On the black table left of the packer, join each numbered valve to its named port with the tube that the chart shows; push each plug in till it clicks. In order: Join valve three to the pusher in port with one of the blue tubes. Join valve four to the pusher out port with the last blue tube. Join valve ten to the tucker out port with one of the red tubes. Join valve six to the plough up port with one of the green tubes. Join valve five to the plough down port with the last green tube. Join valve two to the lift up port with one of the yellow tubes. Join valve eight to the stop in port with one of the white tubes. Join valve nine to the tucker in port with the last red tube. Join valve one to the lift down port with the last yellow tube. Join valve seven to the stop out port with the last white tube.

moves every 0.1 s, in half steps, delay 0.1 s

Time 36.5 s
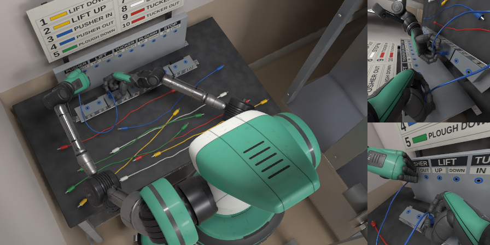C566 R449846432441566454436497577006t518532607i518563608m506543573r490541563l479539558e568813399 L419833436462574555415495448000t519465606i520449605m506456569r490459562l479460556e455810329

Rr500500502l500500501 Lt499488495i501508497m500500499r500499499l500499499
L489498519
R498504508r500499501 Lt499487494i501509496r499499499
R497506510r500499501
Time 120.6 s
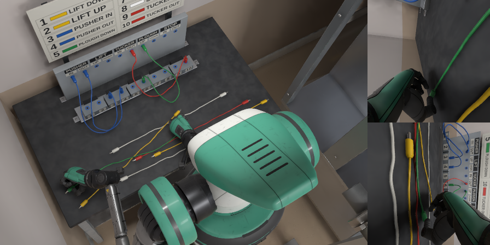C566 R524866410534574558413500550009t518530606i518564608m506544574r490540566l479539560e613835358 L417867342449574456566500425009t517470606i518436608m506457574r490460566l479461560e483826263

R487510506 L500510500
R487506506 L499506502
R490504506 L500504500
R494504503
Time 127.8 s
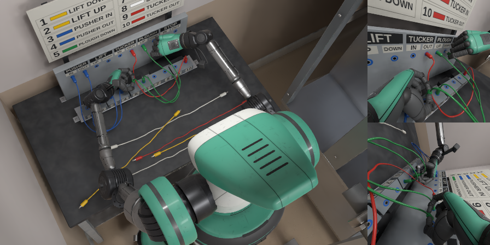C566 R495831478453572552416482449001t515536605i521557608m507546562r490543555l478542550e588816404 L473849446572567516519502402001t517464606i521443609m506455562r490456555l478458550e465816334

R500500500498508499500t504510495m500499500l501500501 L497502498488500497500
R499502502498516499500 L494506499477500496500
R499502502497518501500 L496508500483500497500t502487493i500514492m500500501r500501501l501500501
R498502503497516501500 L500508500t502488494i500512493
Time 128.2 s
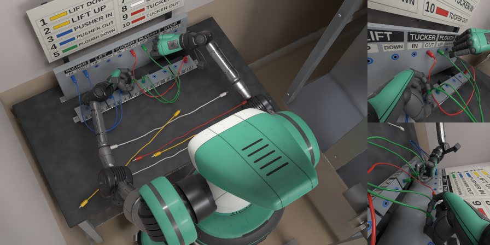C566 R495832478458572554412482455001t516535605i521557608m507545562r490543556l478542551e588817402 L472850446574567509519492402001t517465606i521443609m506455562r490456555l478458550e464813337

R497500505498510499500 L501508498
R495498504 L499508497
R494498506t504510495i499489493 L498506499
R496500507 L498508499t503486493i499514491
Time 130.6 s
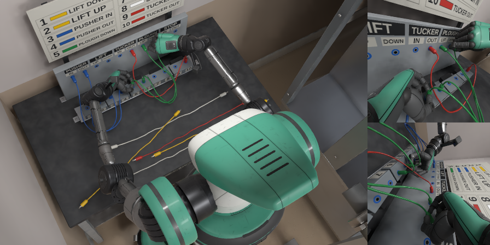C566 R494830482459564564410480462000t522536606i519557607m507545562r490543556l478542551e588819400 L472852446574567509519492402002t517465607i518442609m506455563r490457556l478458551e465813338

Rt499506497i501494497 L498514496t503481488i504518488m500501503r500501502l500501501
R498500503498498499500t500499500i500500501 L499512497t501493496i501506495m500502507r500501504l501501503
R499500502488498493500t500499500i500501500 L501508498t500502500i499497499m500501507r500503507l501503506
R500502500479496488500t500498500i500502500 L503502499t500503500i500495499m500500505r500502508l501502507
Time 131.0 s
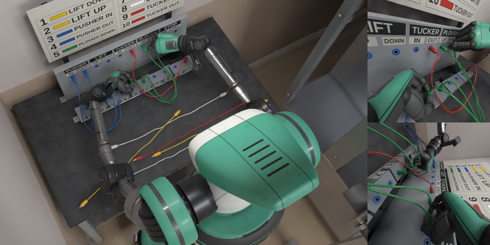C566 R494830482458565564410480461001t522535607i518557608m507545562r490543556l478542551e587819401 L471853446574567509520492402001t518466607i518442609m506456566r490458558l478459552e465813338

R502504497484496491500t500498500i500503499 L503498499i499495500r500501506
R503500495493498496500t500497500 L504492500t500503500m500500502r500500502
R505498491t498498500i499503500m500499505r500498504l500498504 L504486500i500499500m500500502r500500501l500500501
R507498488t497499500m500499506r500499504l500499503 L504480500t500500499i500501500m500500502
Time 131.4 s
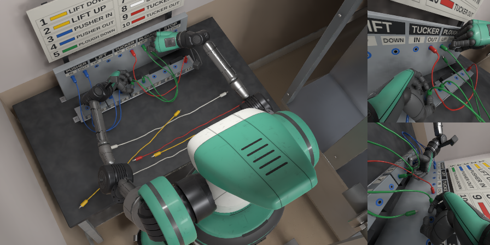C566 R494831481461573556410482461005t522532607i518560607m507545562r490543556l478542551e586816403 L472852446574567509520491402007t518469607i518437608m506456571r490460565l479461559e465813337

R509502484t497500500m500501507r500498507l501498506 L503480499t500499500i500501500m500500502
R508500486t498500500m500500506r500500504l500500503 L500484500m500500502
R507500492t498500500m500500505r500500503l500500503 L498490499
Rm500500502r500500502l500500502
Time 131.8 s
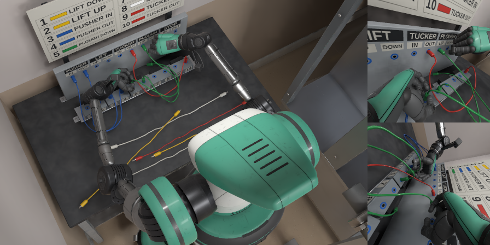C566 R495831478461573556410482461007t519532606i518562607m507544570r490541562l478540556e588817402 L472849446574567509520491402007t518469606i518438608m506457573r490460566l479461559e464813337

Rm500500502r500500502
hold
Rr500499501l501500501
Rr500499501 L500498500498502499500
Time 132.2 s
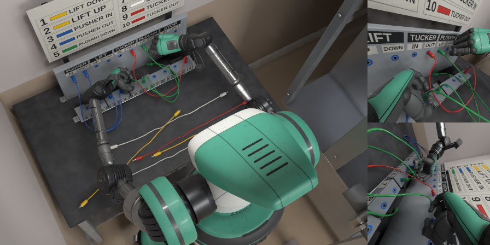C566 R496831478461573556410482461006t517532606i518562607m507544573r490541565l478540558e589818402 L472848446574567509520491402006t518468607i518438608m506457574r490460566l479461559e464813337

Rt500503500i500498500r500499501l501499501 L499498502t500498500i501503500
R498500499t500505500i500495501l500499501 Lt500496500i501505500
L499500502i501505500
Ri501495500 Lt500497500i500505500
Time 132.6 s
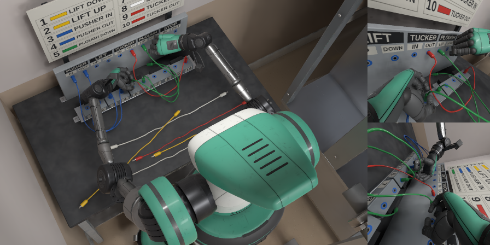C566 R496831478461573556410482461002t517535607i518559608m507544574r490540566l479539560e589818402 L472848446574567507519490402002t518466607i519441608m506457574r490460566l479461559e464812338

R499498502i501494500 L500502500t500498500i500505500
R498498503t500501500 L500504500t500498500i501505500
R496498507t500502500i500495500 L500508500t500498500i501505500
R495500509t500503500i500497499 L500510500t500497500i501505499
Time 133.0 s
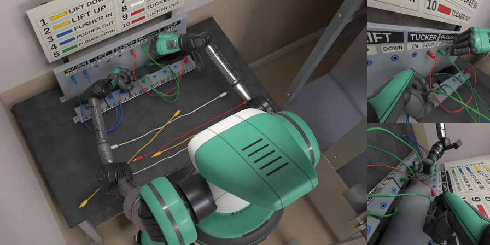C566 R495831479461573556410482461000t517537607i519553609m507544574r490540566l479539560e588817402 L472849446574567508519490402000t518463607i519447608m506457574r490460566l479461559e464812338

R494500510t500504500 L500514500t499502500i500505499
R493500512t500505499 L501522498t499496497i500505497
R493500512t501502498i501497498 L501528498t501486492i503512492m500500498r500499498l500499498
R493500512m500500498r500501498l500501498 L499532497497500501500t502477486i504518486m500500497r500500497l501500497
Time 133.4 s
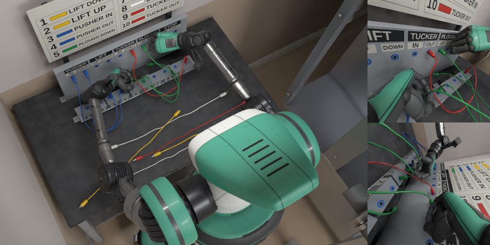C566 R494831481461573556410482461000t517540607i519552608m507544574r490540566l479539560e586816403 L472850446574567508519491402000t519465606i519450607m506456574r490460566l479461559e465812339

R494502510m500500497r500500497l501500497 L499530497t503476485i505519485m500500497l501500497
R494502506t500502499m500500497r500500497l501500497 L498528496t502477485m500500497r500500497l501499498
Rm500500497r500500497l500500498 Lm500500497r500500497l500500498
Rl500501498 Lt502477486i504518486m500500497l500500498
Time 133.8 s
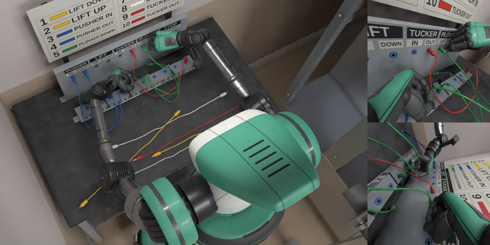C566 R494831482461573556410482461000t518539606i520551608m507544571r490540563l479539557e585814404 L473851447574567509519492402000t519463604i520451605m506456570r490460563l479461556e465812339

Rm500500498r500501498 Lm500500497r500500497l500500498
Lm500500497l500499498
Lm500500497r500499497l500499498
R497504505 Lm500500497l500499498
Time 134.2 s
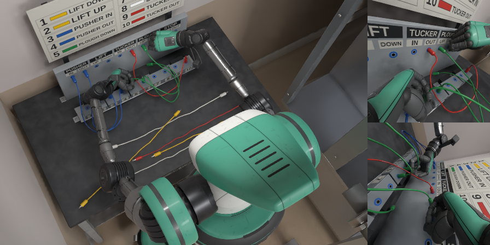C566 R493830482461573556410482461000t518539606i520551608m507544569r490541561l479540555e585814404 L473851447574567509519492402000t520461604i520452605m507456567r490460559l479460554e465812339

R496504507t500502499i500498499
R494502506 Lm500499498r499499499l500499499
Ll500499499
Lr500499499
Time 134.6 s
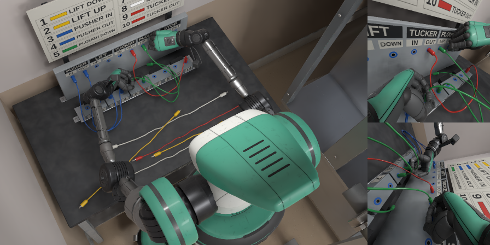C566 R493831482461573556410482461000t517539606i519551608m507544568r490541561l479540555e585814405 L473851447574567509519492402000t520461604i520452605m507456563r490459557l478459552e465812339

Rt500501499 Lr500499499
hold
Ri500499499 L498520496r500499499
R498502503 L498512499
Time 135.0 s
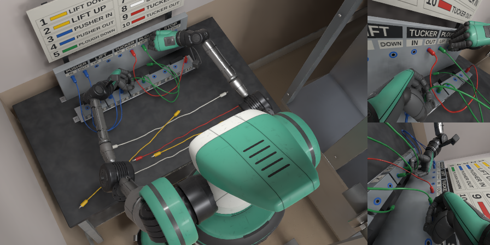C566 R493831482461573556410482461000t517539606i519551608m507544568r490541561l479540555e585814405 L473851447574567509519492402000t520461604i520452605m507455563r490458556l478458551e465812339

Rt500501499i500500499 L500506500
Rt500496500i499506500m500500502r500500502l500500502 Lt501478486
R499500502t500492502i499512500m500499504r500498503l500500503 Li504518486
Rt500491502i498513501r500498503 Lt501477485
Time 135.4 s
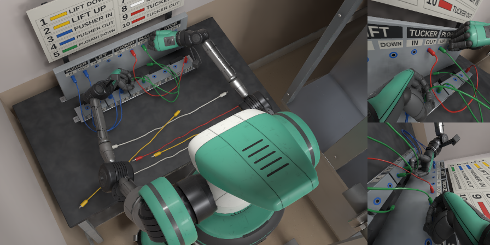C566 R493831483461573556410482461000t517538605i519552607m507544569r490541561l479540555e585814404 L472851447574567508519491402000t520461605i520452605m507455563r490457556l478458551e465812339

Rt500493501m500499503r500500502l500500502
Rt500497499i499503500m499501503r500500502l500500503
hold
Ri500499500r500500502l500499503 Lt502477485
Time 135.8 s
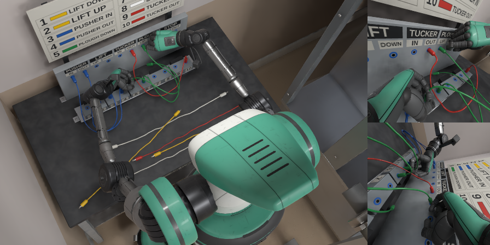C566 R493830482461573556410481461009t517530607i517565608m507543573r491540564l479540558e585815404 L472851447574567508519491402000t520461605i520452606m507455563r490457556l478458551e465812339

R499502497
R504504489
R510506483
R511504481l500500499 L500508500i505519485
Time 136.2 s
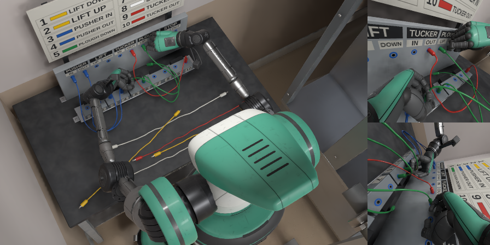C566 R494831481461573556410481461010t517529606i517565608m506544574r491540566l479539561e586815404 L472851447574567508519491402000t520461605i520452606m507455563r490457556l478458551e465812339

R510500487
hold
hold
hold
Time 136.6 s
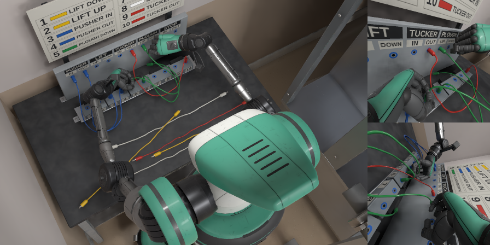C566 R496831478461573556410482461010t517529606i517565608m506544574r491540566l479539560e589818402 L472851447574567508519491402000t520461605i520452606m507455563r490457556l478458551e465812339

hold
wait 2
R500500500
hold
hold
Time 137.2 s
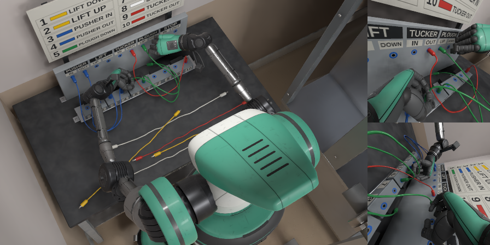C566 R496831478461573556410482461010t517529606i517565608m506544574r491540566l479539560e589817402 L472851447574567508519491402000t520461605i520452606m507455563r490457556l478458551e465812339

hold
Rt500501500i500498499
R499502502500502500500t501506498i501494497m500500498r499501498l500501498
Rt500505500i500495500m501500500r499501500l500501500
Ri500496501
Ri500497501m500500501r500500501l500500501
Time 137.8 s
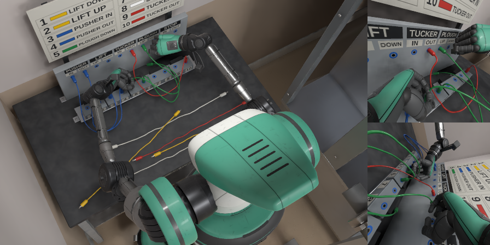C566 R496831478462573556409482462003t518534605i518560607m506544573r490540566l479540559e589818402 L472851447574567508519491402000t520461605i520452606m507455563r490457556l478458551e465812339

Rt500501501i501495500
R499500502t500502500i501495500
Rt500503500i500495500
Rt500503500i500495500
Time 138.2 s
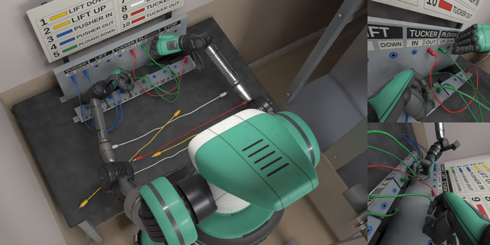C566 R496831478462573556409482462000t517536606i519554608m506544574r490540566l478540560e589818402 L472851447574567508519491402000t520461605i520452606m507455563r490457556l478458551e465812339

Rt500503500
Rt500503500
Rt500504500
Rt500504500
R498500503t501505497i501494496r500500499l500500499
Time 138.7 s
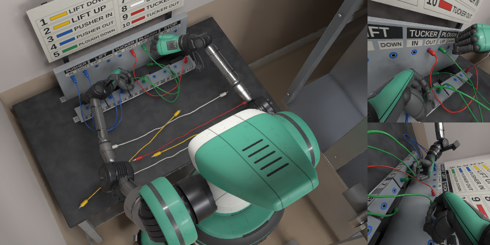C566 R496831478461573556409482462000t517540607i519552609m506543574r490540566l478540560e589818402 L472851447574567508519491402000t520461605i520452606m507455563r490457556l478458551e465812339

R496500507t501502498i501496498m500500497r500500497l501500497
R495500509
R494500510i500498499m500500497r500500497
R494500510m500500497r500500497l500500498
